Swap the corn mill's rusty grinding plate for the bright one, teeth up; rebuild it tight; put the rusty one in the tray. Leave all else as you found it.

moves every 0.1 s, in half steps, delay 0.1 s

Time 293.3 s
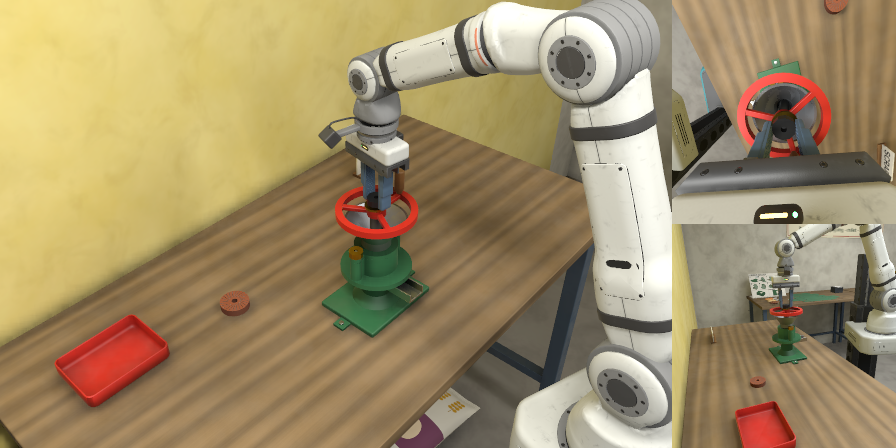C537 R513665486500600500459500591032e568572420

R499500501501620499500
R499500501501620499500
R499500501501620499500
R499500501501620499500
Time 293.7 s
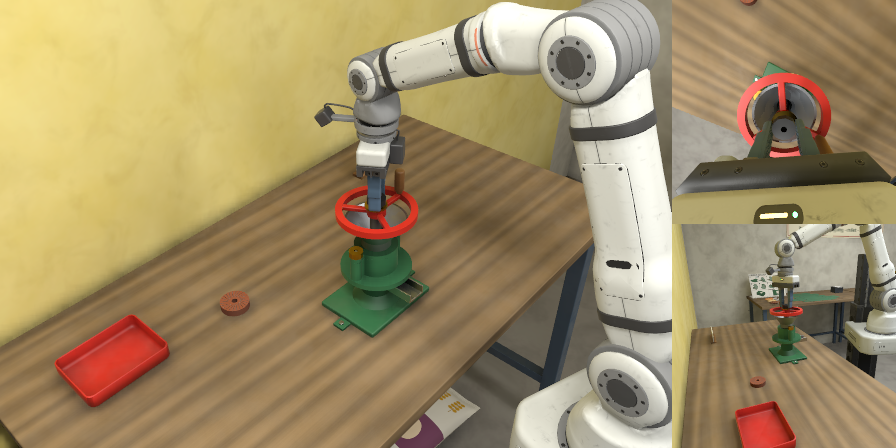C537 R513665486500600500541500591032e568572420

R499500501501620499500
R500500503501620499500
R500500503501620499500
R500500503501620499500
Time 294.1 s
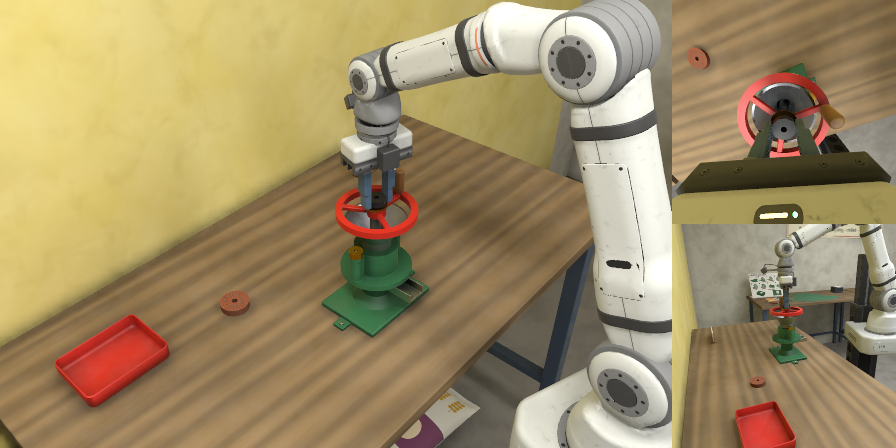C537 R512665486499600499595501531032e568572420

R500500503501618496500
R500500503501618496500
R500500503500620497500
R501500501500620497500
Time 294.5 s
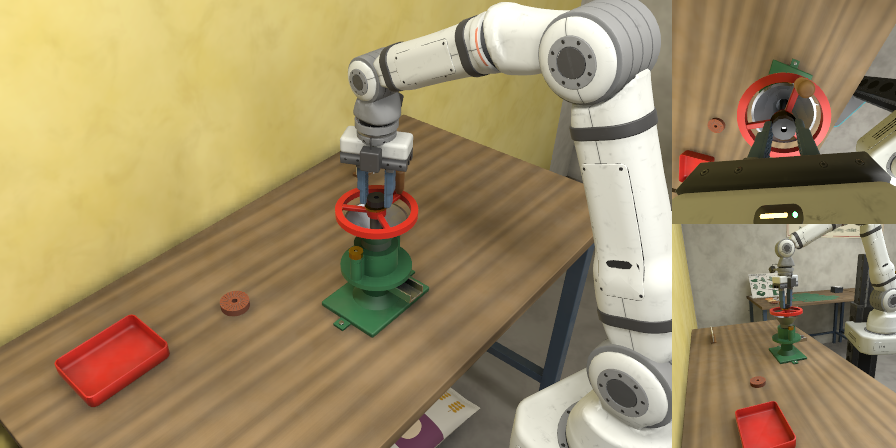C537 R512665486500600500587500450032e568572420

R501500501500620497500
R501500501500620497500
R501500501500620497500
R501500501500620497500
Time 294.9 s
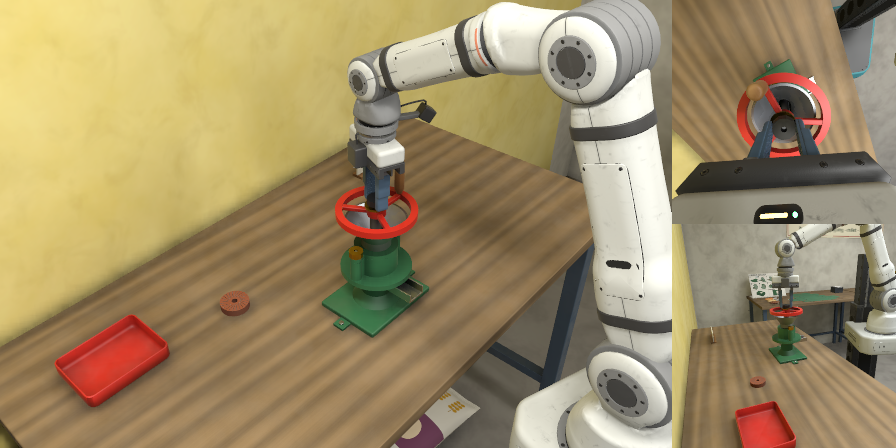C537 R512665486500600500521500402032e568572420

R501502501501620499500
R501500501501612499500
R501500501501572499500
R501500501501530499500
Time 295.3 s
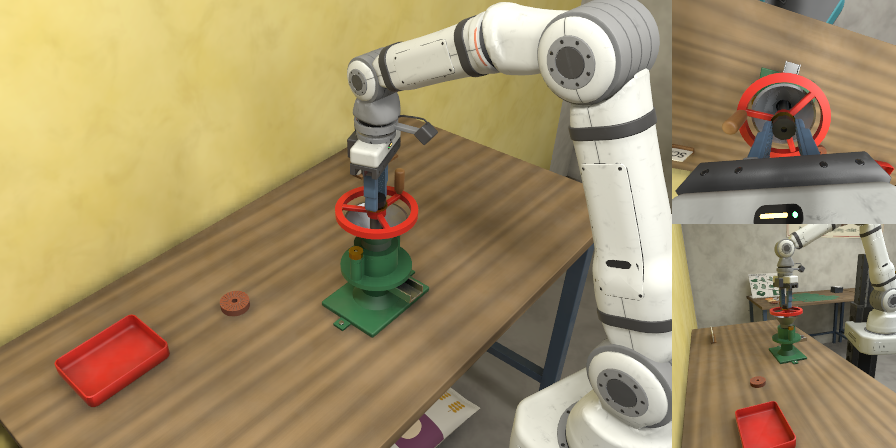C537 R512666486500600500445500416032e568572420

hold
hold
R501500501500500500510
hold
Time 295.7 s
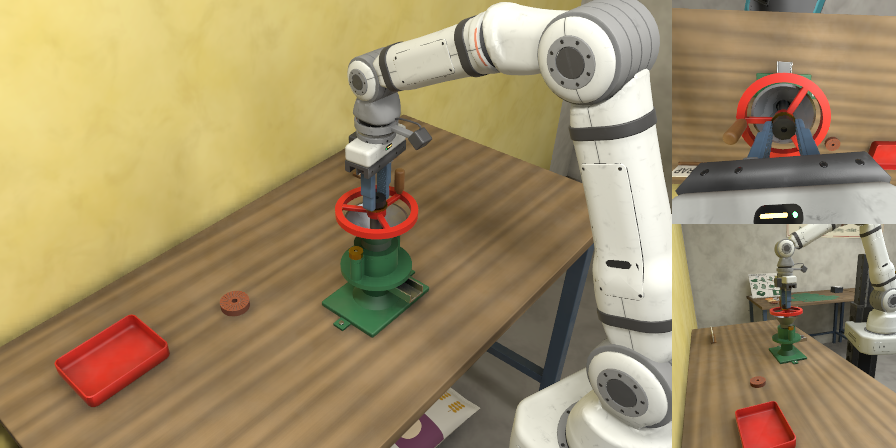C537 R512666486499600500440499420032e568572421

hold
hold
R499500499501492499500
R499500499500452500500
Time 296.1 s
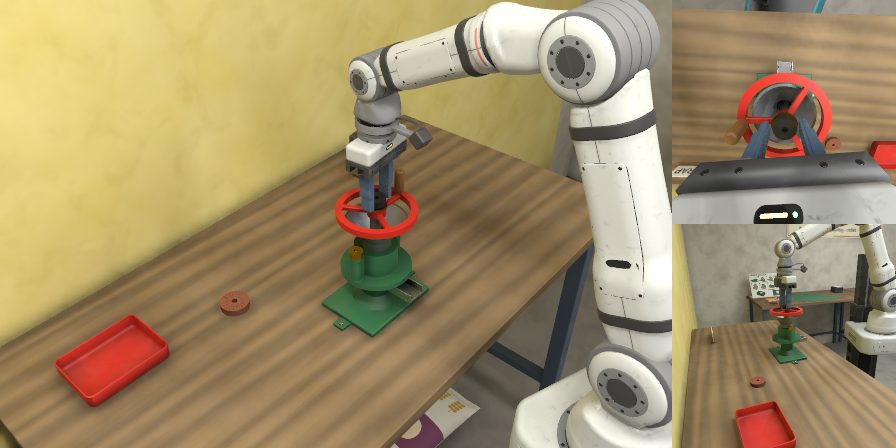C537 R512666486500600500442500419042e568572421

R500500500500410500500
R500500500499386501500
R500500500499382501500
R500500500499380501500
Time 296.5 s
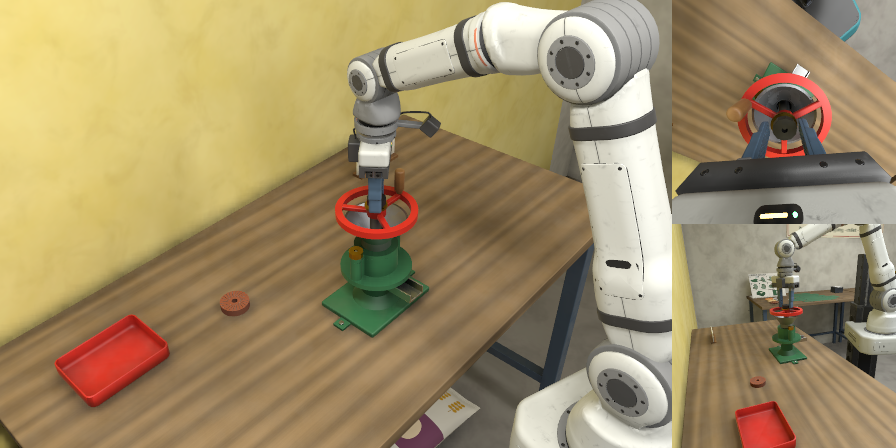C537 R512666486500600500508500400042e568572421

R500500500500380500500
R501500499500380500500
R500500500499382501500
R500498500499382501500
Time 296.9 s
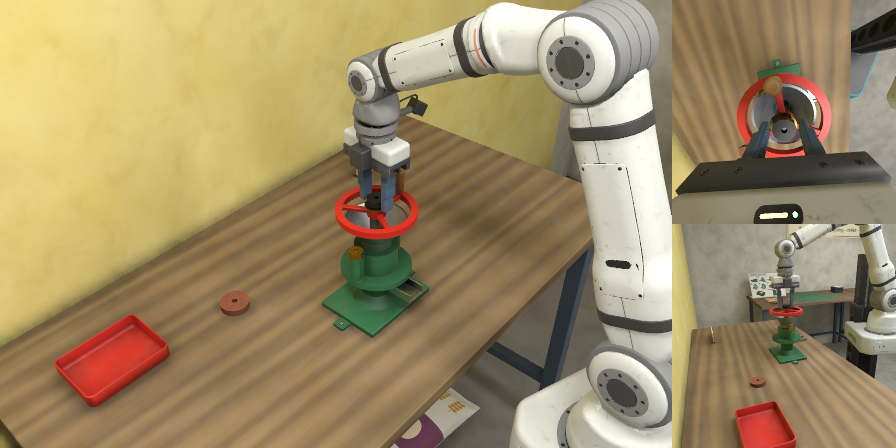C537 R512666486500600500580500439042e568572421

R500500500499380501500
R500500500499380501500
R500500500499380501500
R500500500500380500500
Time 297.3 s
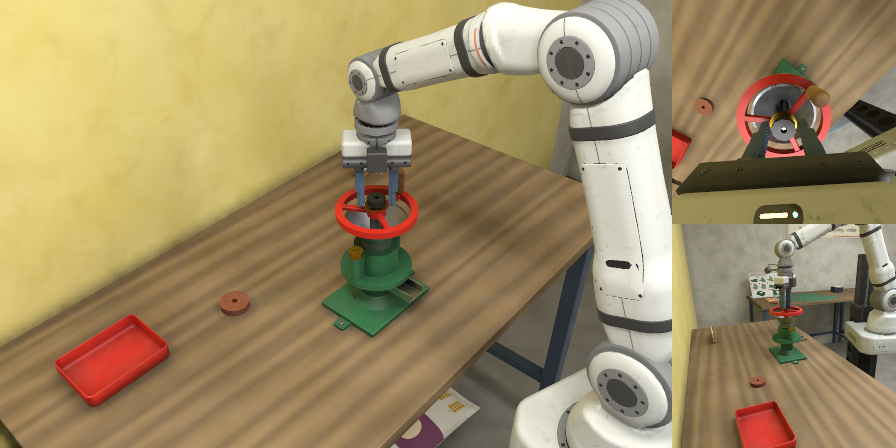C537 R512666486500600500598500518042e568572421

R500500500500380500500
R500500500499380501500
R500500500499382501500
R500498500499382501500
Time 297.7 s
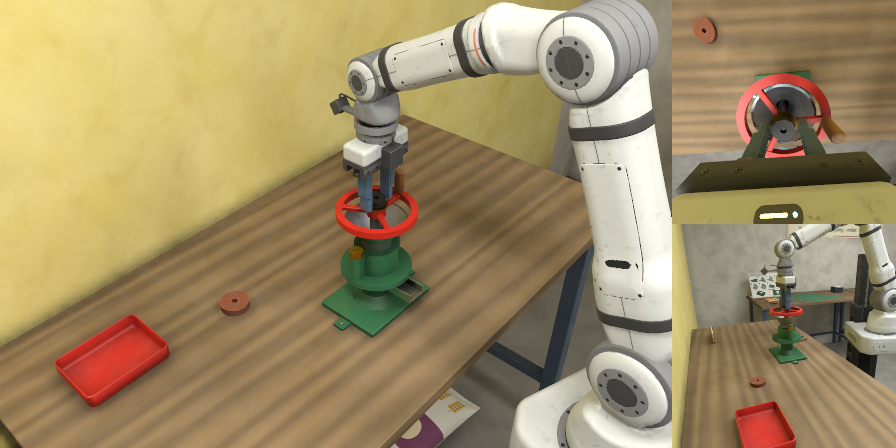C537 R512666486500600500552500585042e567572421

R499498499501380501500
R500500500499380501500
R500500500499380501500
R500500500499380501500
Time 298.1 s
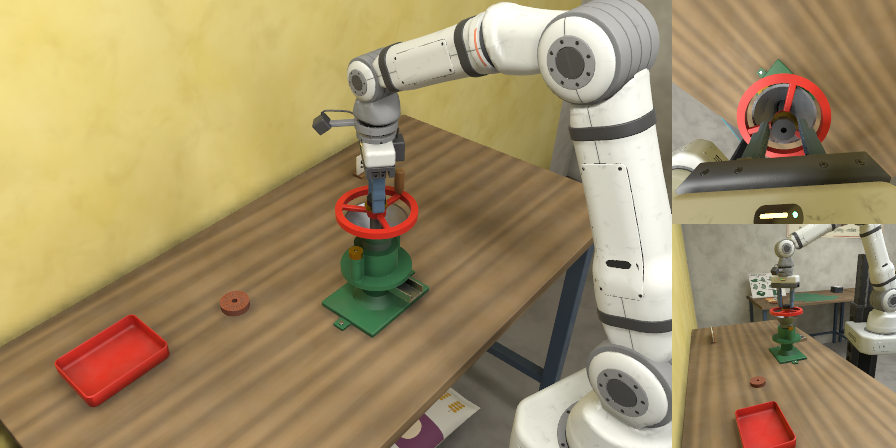C537 R512666486500600499472501596042e567572421

R500500500501380501500
R501500499501382501500
R500500500500388500500
R500500500500426500500
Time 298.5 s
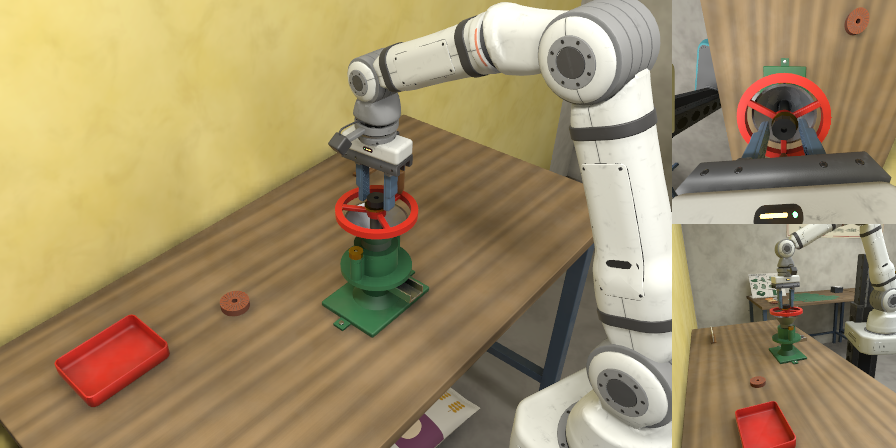C537 R512666486500600500411500545042e568572420

hold
hold
R500500500500500500460
R500500500500500500460
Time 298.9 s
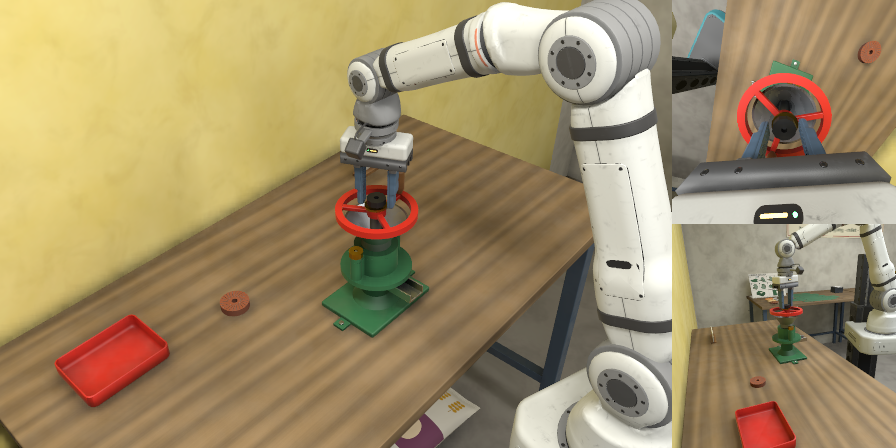C537 R512666486500600500405500532042e568572420

R500500500500500500460
R500498500500500500464
hold
hold
R500498500500508500500
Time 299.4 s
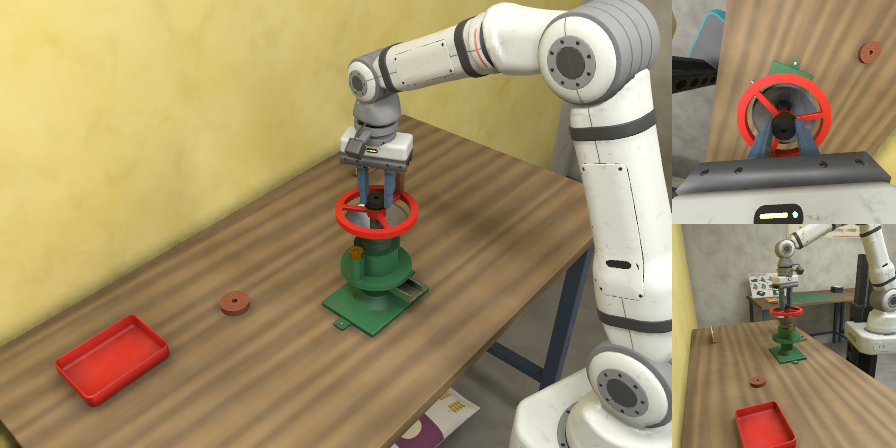C537 R512666486500600500405500532032e568572420

R500500500500548500500
R500500500500590500500
R500500500500614500500
R500500500499618499500
